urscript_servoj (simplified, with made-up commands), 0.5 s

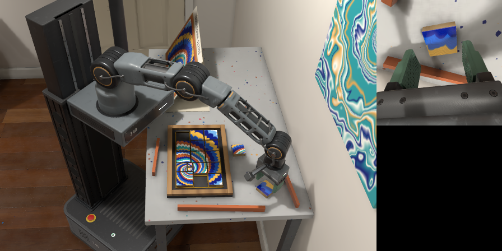R joints -10 73 48 0 59 111, 668 104 879, 0 0 -100, -98 20 0, 63. Torso joints 587. Base. Camera 929 -744 2007, -41 57 -71, 80 60 1
servoj([-0.1671, 1.2722, 0.8387, 0.0054, 1.0293, 1.9410])
rq_move(83)
set_torso([0.587])
set_base([0.000, 0.000, 0.0000])

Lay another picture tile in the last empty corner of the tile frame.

servoj([-0.1690, 1.3355, 0.8127, 0.0054, 0.9917, 1.9426])
set_base([0.000, 0.000, 0.0001])
